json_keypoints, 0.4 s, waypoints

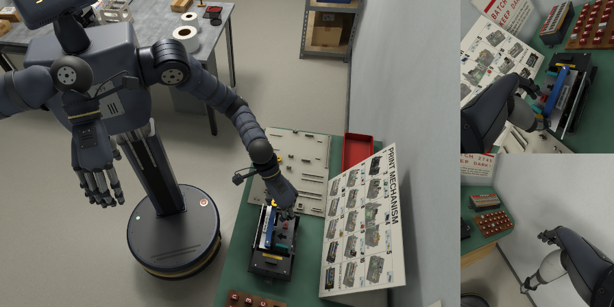R 433 72 477, 0 0 -100, 100 0 0, 96, tips 15 -12 123, 21 106 124, 4 106 125, -13 107 122, -28 104 102. L 425 451 118, -1 -1 -100, -91 -42 1, 49, tips 16 -7 125, 24 -71 125, 6 -71 125, -10 -40 66, -21 -39 59. Base. Camera 861 269 1020, -61 8 -79, 22 97 -8
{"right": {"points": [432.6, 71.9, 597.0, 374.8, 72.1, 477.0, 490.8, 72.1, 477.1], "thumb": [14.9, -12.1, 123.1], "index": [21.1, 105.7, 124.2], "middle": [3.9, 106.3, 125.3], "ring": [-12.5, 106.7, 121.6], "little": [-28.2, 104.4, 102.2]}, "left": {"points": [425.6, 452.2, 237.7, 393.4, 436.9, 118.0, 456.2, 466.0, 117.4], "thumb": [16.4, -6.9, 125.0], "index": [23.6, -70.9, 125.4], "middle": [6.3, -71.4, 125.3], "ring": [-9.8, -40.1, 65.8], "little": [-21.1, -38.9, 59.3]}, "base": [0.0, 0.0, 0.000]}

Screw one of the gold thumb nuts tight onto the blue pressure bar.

{"right": {"points": [434.8, 72.9, 596.3, 376.8, 72.9, 476.3, 492.8, 72.9, 476.2], "thumb": [14.9, -12.0, 123.1]}, "left": {"points": [403.0, 453.2, 238.1, 386.6, 446.0, 118.0, 419.7, 461.4, 118.1], "thumb": [9.7, -40.5, 119.3], "index": [23.6, -71.5, 125.3], "middle": [6.2, -71.9, 125.3], "ring": [-9.9, -40.0, 65.8], "little": [-20.8, -39.0, 59.4]}, "base": [0.5, 0.0, -0.002]}
